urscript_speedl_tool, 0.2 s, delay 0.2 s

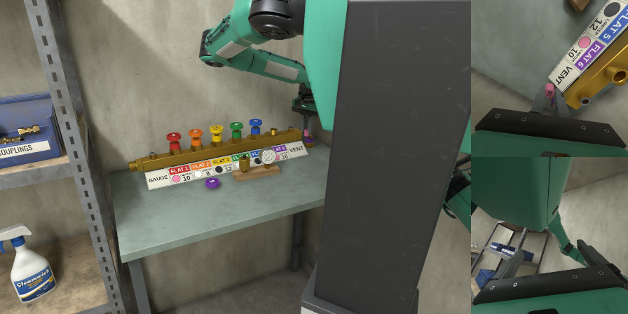R 326 277 664, -75 -60 28, 58 -41 70, 110. L 271 487 1206, 7 99 8, -74 0 67, 18. Base. Camera 609, -1 45 89, 100 2 0

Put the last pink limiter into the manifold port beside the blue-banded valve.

speedl(in_tool([0.000, 0.000, 0.000, 0.00, 0.00, 0.00]), a=5) # right
rq_move(0) # right
speedl(in_tool([0.055, 0.196, -0.071, -0.03, -0.02, -0.61]), a=5) # left
rq_move(222) # left
set_base([0.000, 0.000, 0.00])
